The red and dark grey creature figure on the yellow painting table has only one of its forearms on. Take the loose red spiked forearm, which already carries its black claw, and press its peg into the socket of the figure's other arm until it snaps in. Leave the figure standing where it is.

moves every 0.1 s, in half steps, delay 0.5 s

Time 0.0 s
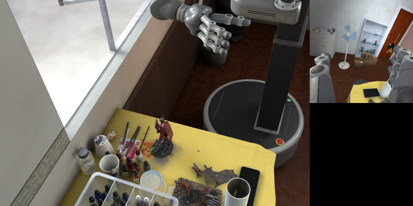C548 R548687488584507446448478417152t500408676i530590678m500590678r470590678e537613580

hold
R500502500
R500510500e500512500
R500522500e500524500
R500532500e500534500
R500540500e500540500
R501550502e497546499
R501552502e495548498
R500544500e497542499
R500538500e500540500
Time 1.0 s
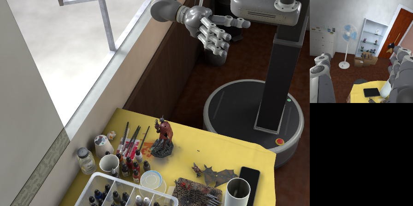C548 R548689488584507446448478417152t500408676i530590678m500590678r470590678e537616580

R500538500e500540500
R500538500e503538501
R500540500e502540499
R501542502e500542500
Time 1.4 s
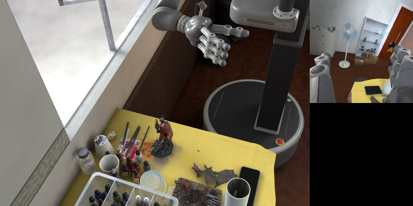C548 R548700488584507446448479417152t500408676i530590678m500590678r470590678e536626579

R501542502e500542500
R500540500e500542500
R500540500e500542500
R500540500e501540502
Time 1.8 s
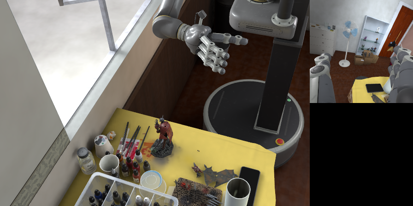C548 R548709488584507446448478417152t500408676i530590678m500590678r470590678e536634579

R500540500e500540500
R500538500e500538500
R500536500e500538500
R501538502e500538500
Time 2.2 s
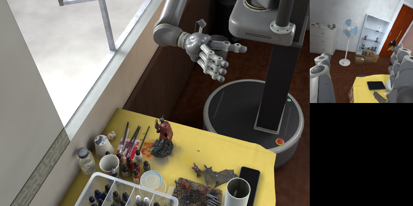C548 R548718488584507446448478417152t500408676i530590678m500590678r470590678e536644579

R501538502e502538499
R500534500e504536500
R500524500e508532503
R500512500e505518502
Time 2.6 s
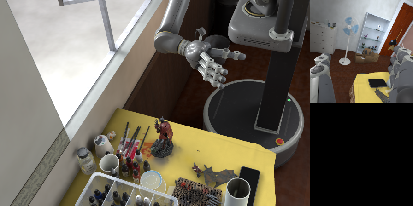C548 R548727488584507446448478417152t500408676i530590678m500590678r470590678e536653579

hold
hold
hold
hold
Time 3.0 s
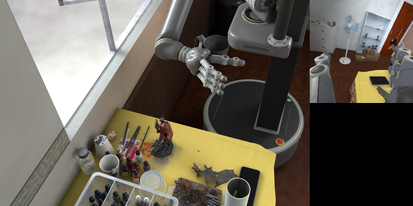C548 R548735488584507446448478417152t500408676i530590678m500590678r470590678e537661579

hold
Ri500502499r500502499
Ri500510495r500510495
Ri500520490r500520490
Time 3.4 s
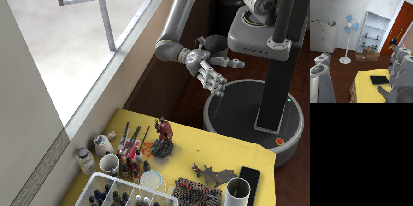C548 R548736488584507446448478417152t500408676i530590678m500590678r470590678e537663580

Ri500523487r500523487
Ri500524484r500524484
hold
Ri500510492r500510492
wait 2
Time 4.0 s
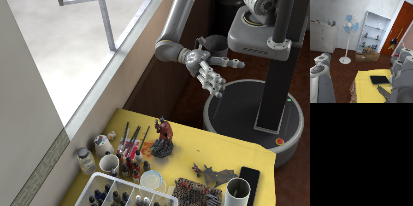C548 R548737488584507446448478417152t500408676i530604672m500590678r470604672e537663580

R498504494503504503500t500508500m500493500
R496508489509508505500t500512500m500488500
R493512481514512509500t500511500m500489500
R490516476518516512500t500509499m500490499
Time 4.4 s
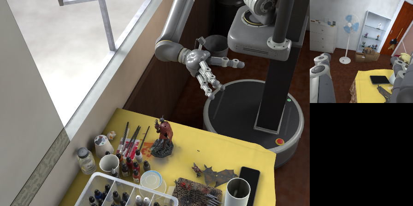C548 R548737488584507446448478417152t500407676i530623658m500590678r470623658e537663580

R488522470521518515500t500508499m500490499
R487524467524520516500t500507500m500489500
R483526464524522516500t500507500m500488500
R483528464524522516500t500507500m500488500
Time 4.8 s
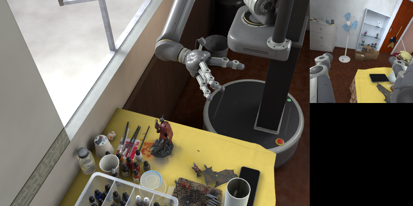C548 R547738487582510443446480418145t500414677i530625657m500583679r470625657e539662579

R483530462524522516500t500507500m500488500
R482530460523522519500t500508499m500488500
R482534460523524519500t500508500m500488500
R482536460524524518500t500509499m500488494
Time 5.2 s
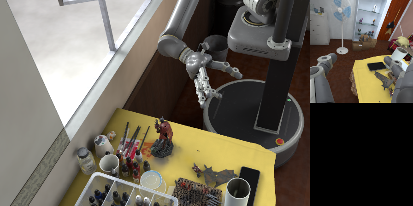C548 R544743480572527437438487423121t500425676i530625657m500569678r470625657e546658576

R481538458524522518500t500509500m500488489
R479542457524522518500t500510500m500494493
R478546455524522518500t500510500m500497494
R477548453524522518500t500510499m500499497
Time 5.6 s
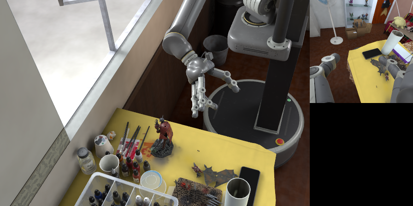C548 R540750472558547433427492432099t500433676i530625657m500555678r470625657e554655573

R475552452524522518500t500512492
R472556451524522518500t500510491e531526436
R468560450524522518500t500508501i500498502m500489497r500498502e531536427
R465566449524522518500t500499501i500499500m500500499r500499500e531546421
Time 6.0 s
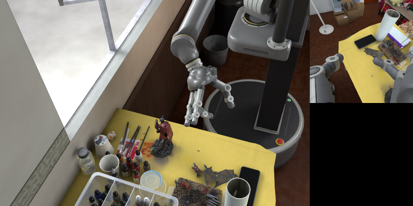C548 R535759463540565435418494444074t500442676i530625657m500540669r470625657e559654567

R458572448522520517500t500502495m500501500e525558417
R455572451519518516500t500509494i500499501m500491497r500499501e520568419
R453566463513514512500t500500496i500504497m500503501r500504497e510568434
R457556472510510509500t500498497e500560451
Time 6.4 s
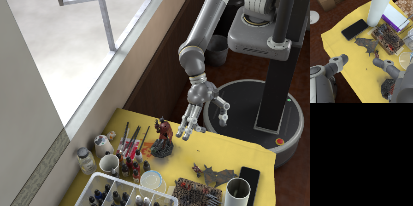C548 R529770453522580444410493456059t500456670i530625657m500539666r470625657e564659556

R463542482e491546467
R474528489t500498498i500503497r500503497e488530481
R484514498e493514492
Ri500503497r500503497e497502499
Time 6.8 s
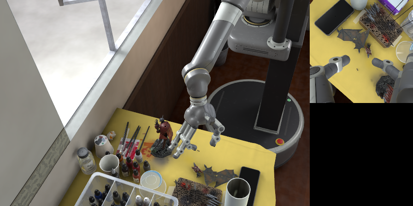C548 R519785442505590456406490468050t500461667i530620661m500534665r470620661e568671538

hold
hold
R506508489501502502500t500502497i500503497m500496494r500503497
R515518477t500512494m500488494
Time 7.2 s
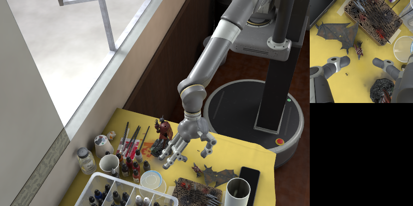C548 R511795437500592461405488472055t500460664i530622659m500538666r470622659e567682530

R516534474500504500500m500488495
R510542481i500503497r500503497
R506540489
R503532497t500498502m500499500
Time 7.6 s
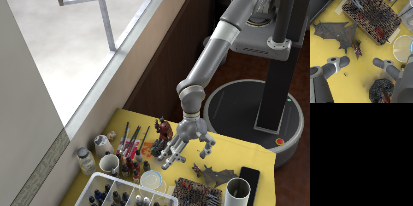C548 R511795437500592460405487472056t500459664i530622659m500538666r470622659e566682530

R500524500t500496502i500502498m500496499r500502498
R500518500t500502500i500505496m500499500r500505496
R500512500
R500514500t500503500i500504496m500502501r500504496
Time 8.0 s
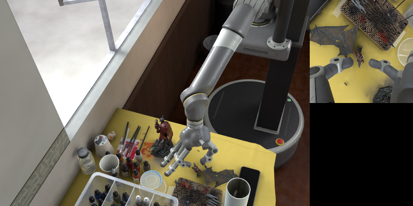C548 R513802433498592461404487474034t500470658i530621660m500527660r470621660e568688526

Rt500504501m500496500
Rm500495500
Rt500503501m500495500
Rt500503501m500495500
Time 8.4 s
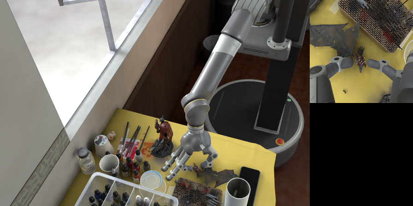C548 R513807432498592460404487474031t500470658i530621660m500524660r470621660e566691525

Rm500495500
Rt500502501m500495500
Rt500498501m500499500
Rt500499500i500497502m500497498r500497502
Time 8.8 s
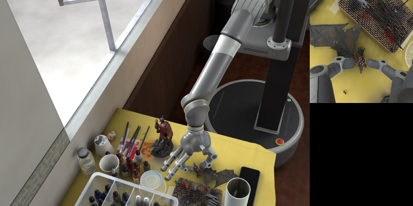C548 R514807432499592460404488474023t500475657i530625657m500522660r470625657e566691525

Rt500501500i500493506m500496497r500493506
Rt500501500i500493506r500493506
R501506502t500502500i500492506m500495498r500492506
R501500502i500492506r500492506
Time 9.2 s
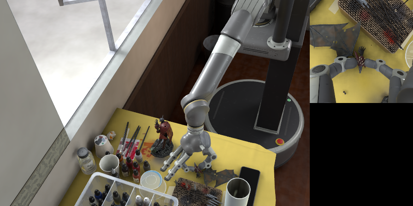C548 R513808432499592460404488474016t500478657i530625657m500517661r470625657e566691525

R501492502i500492505r500492505
R502482499t500502500i500492505r500492505
R504474499i500492505m500496499r500492505
R507472495i500495503m500498500r500495503
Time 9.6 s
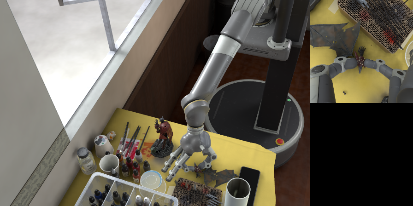C548 R513808432499592460404488474015t500478656i530618662m500517659r470618662e566691524

R508472493i500499501r500499501
R507480495i500502499m500498499r500502499
R502492499t500501500i500504498m500498499r500504498
Rt500504501i500518487m500496501r500518487
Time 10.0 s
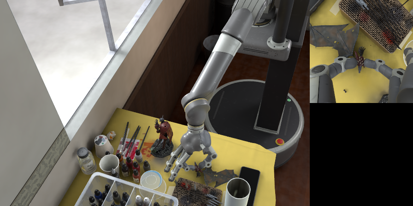C548 R514805432498592460404487474014t500478657i530609668m500516660r470609668e567690525

hold
Rt500505501m500496501
Rt500505500m500496500
R503498501
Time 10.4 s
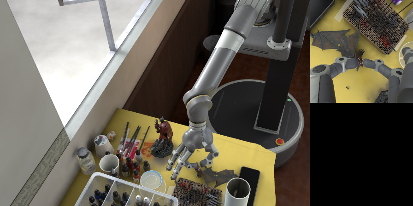C548 R515801431498592460404487474010t500480657i530607669m500513659r470607669e569687526

R519494505t500504500m500498500
R527492509t500504500
R517496506t500504500
Rt500501499i500499500m500497498r500499500
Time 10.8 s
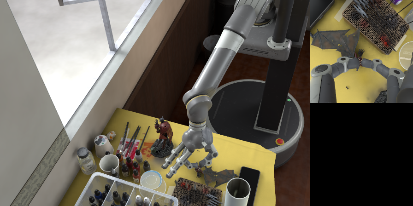C548 R515801431498592460404487474001t500485658i530624658m500509660r470624658e569687526

R500502500t500501499i500495504m500495498r500495504
Ri500493506r500493506
Ri500495504m500496498r500495504
Rt500498499i500498501m500500498r500498501
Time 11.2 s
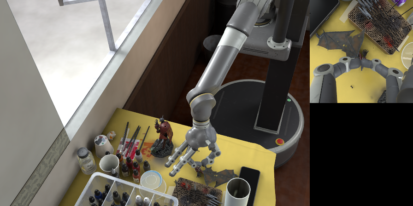C548 R519800432498592460404487474000t500488658i530624657m500508661r470624657e570685526

Rt500489501i500503497m500512500r500503497
Rt500481502i500507495m500522500r500507495
Rt500481500i500505497m500522500r500505497
Ri500503497r500503497
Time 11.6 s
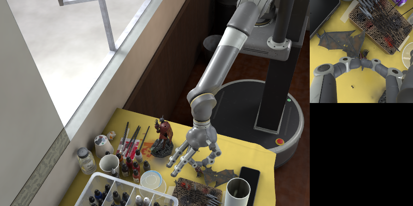C548 R519800432498592460404487474000t500488658i530619661m500507661r470619661e571685527

Ri500501499r500501499
hold
hold
hold
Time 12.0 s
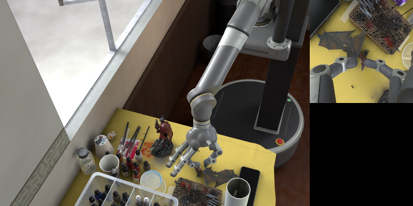C548 R519800432498592460404487474022t500476659i530623658m500521660r470623658e571685527

hold
hold
R492506501502504499500t500507500m500495500
R486514501504508499500
R486522501506508498500
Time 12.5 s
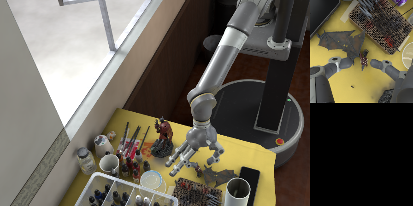C548 R519800432498592460404487474042t500466658i530625657m500531660r470625657e571685527

R487526501506508498500t500504500m500495500
R490524502504506499500
R494520502t500502500
R498514501500502500500t500499499i500498502m500498499r500498502
R500510500t500501500i500499500m500499501r500499500
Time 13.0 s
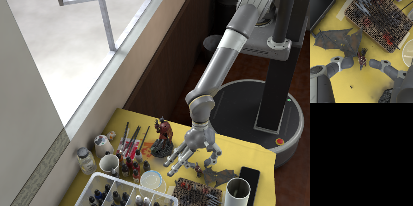C548 R517802432498593462403488478033t500471658i530625657m500527660r470625657e571687525

R500508500t500500499i500499501m500498500r500499501
Rt500502500i500495504m500495499r500495504
R501506502t500500501i500501499m500501500r500501499
R501506502t500503502m500497501
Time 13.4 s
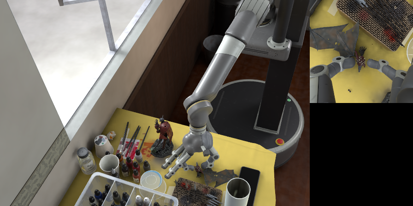C548 R515807432497593465402490481026t500474658i530625657m500523660r470625657e570691523

Rt500503502m500496501
Rt500504501
Rt500504501m500495500
Rt500499500i500500501m500498499r500500501
